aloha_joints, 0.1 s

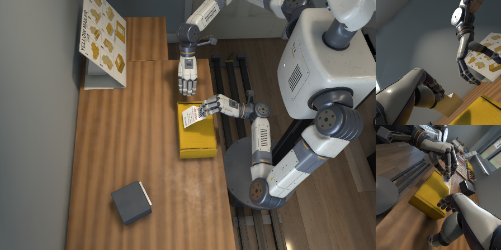R joints 52 59 -69 110 95 -57 -50, 435 -173 133, 1 0 -100, 1 100 0, 76, tips 15 1 124, 21 92 125, 4 92 125, -12 93 122, -28 94 108. L joints 28 22 -97 117 109 89 -100, 399 -29 176, 86 -6 -50, -48 19 -85, 0, tips 15 -42 124, 22 -51 126, 4 -52 124, -12 -48 121, -28 -49 109. Torso joints 760. Camera 568 620 1256, -8 -47 -88, -100 8 5
[0.491, 0.385, -1.696, 2.049, 1.899, 1.550, -1.739, 0.00, 0.015, -0.042, 0.124, 0.022, -0.051, 0.126, 0.004, -0.052, 0.124, -0.012, -0.048, 0.121, -0.028, -0.049, 0.109, 0.899, 1.026, -1.211, 1.925, 1.655, -1.003, -0.870, 0.79, 0.015, 0.001, 0.124, 0.021, 0.092, 0.125, 0.004, 0.092, 0.125, -0.012, 0.093, 0.122, -0.028, 0.094, 0.108, 0.760]

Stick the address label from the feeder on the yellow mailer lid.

[0.492, 0.403, -1.728, 1.994, 1.854, 1.516, -1.698, 0.00, 0.018, -0.048, 0.122, 0.021, -0.045, 0.124, 0.005, -0.050, 0.124, -0.012, -0.048, 0.121, -0.028, -0.049, 0.109, 0.915, 0.963, -1.223, 1.911, 1.615, -1.013, -0.809, 0.59, 0.015, 0.014, 0.124, 0.021, 0.080, 0.125, 0.004, 0.080, 0.125, -0.012, 0.081, 0.122, -0.028, 0.084, 0.110, 0.760]
